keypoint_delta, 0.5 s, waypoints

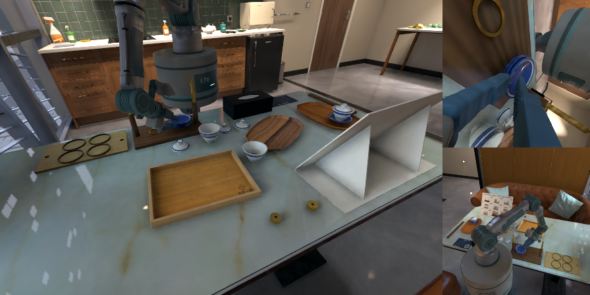R -211 380 774, 27 63 73, 22 -78 59, 13. Base. Camera 1187, -2 56 83, 100 3 0

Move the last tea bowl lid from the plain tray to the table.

R520460470493525481507475519 B500499500
